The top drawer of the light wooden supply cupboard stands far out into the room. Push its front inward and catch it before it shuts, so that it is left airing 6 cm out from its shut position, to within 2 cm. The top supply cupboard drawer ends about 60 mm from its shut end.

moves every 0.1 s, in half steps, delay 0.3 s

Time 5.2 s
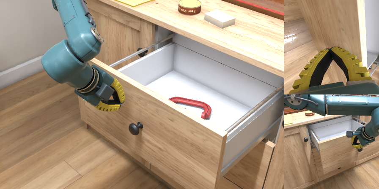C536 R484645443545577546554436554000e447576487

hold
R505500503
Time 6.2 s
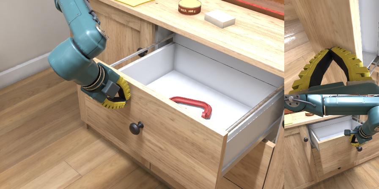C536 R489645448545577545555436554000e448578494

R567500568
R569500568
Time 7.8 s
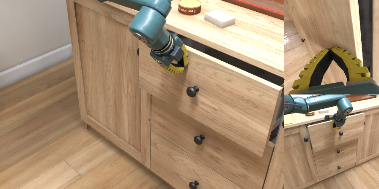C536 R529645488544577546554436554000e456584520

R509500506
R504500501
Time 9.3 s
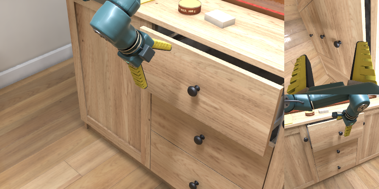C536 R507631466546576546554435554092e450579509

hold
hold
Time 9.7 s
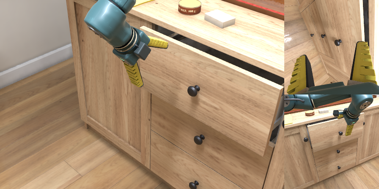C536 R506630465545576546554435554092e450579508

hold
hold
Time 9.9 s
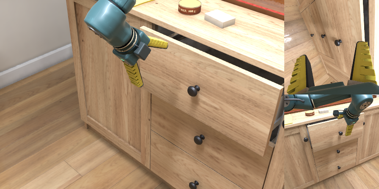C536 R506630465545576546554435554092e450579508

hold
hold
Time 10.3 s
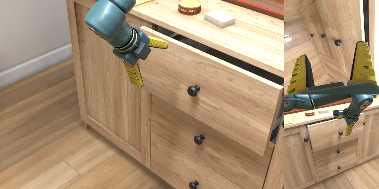C536 R506630465545576546554435554092e450579508

done
